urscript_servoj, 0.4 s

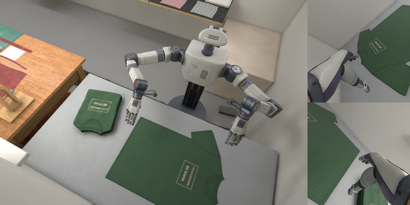R joints 87 53 -70 97 63 -73 32, 649 -268 194, 13 -7 -99, 98 17 12, 96, tips 15 -12 123, 21 106 124, 4 106 125, -13 107 122, -28 104 102. L joints 86 60 -51 107 72 -98 39, 542 311 273, 0 0 -100, -100 0 0, 96, tips 15 12 123, 21 -106 124, 4 -106 125, -13 -107 122, -28 -104 102. Torso joints 582. Base. Camera 1159 61 1299, -50 -20 -84, -42 90 4
servoj([1.5231, 0.9243, -1.2279, 1.6956, 1.0941, -1.2731, 0.5671]) # right
rq_move(0) # right
set_thumb([0.015, -0.012, 0.123]) # right
set_index([0.021, 0.106, 0.124]) # right
set_middle([0.004, 0.106, 0.125]) # right
set_ring([-0.013, 0.107, 0.122]) # right
set_little([-0.028, 0.104, 0.102]) # right
servoj([1.5040, 1.0477, -0.8860, 1.8711, 1.2636, -1.7064, 0.6845]) # left
rq_move(0) # left
set_thumb([0.015, 0.012, 0.123]) # left
set_index([0.021, -0.106, 0.124]) # left
set_middle([0.004, -0.106, 0.125]) # left
set_ring([-0.013, -0.107, 0.122]) # left
set_little([-0.028, -0.104, 0.102]) # left
set_torso([0.582])
set_base([0.000, 0.000, 0.0000])

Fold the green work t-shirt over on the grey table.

servoj([1.5446, 0.9266, -1.2258, 1.6725, 1.1584, -1.4007, 0.7001]) # right
